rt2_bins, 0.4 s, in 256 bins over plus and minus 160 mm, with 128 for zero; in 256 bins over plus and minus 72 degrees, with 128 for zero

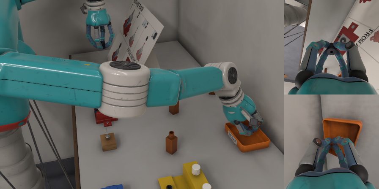R 700 -352 36, 51 -6 -86, -53 76 -37, 7, tips 0 -9 123, 10 0 123, 0 11 123, -11 0 123. L 383 87 184, 1 0 -100, 42 91 0, 20, tips 0 16 122, 16 0 123, 0 -17 122, -17 0 122. Base. Camera 215 -898 573, 25 82 -52, 94 -32 -5

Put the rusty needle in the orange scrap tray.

0 129 128 126 127 129 128 255 128 128 128 128 128 128 127 128 127 128 128 128 128 128 128 128 128 128 245 128 128 128 128 128 128 128 128 128 128 128 128 128 128 128
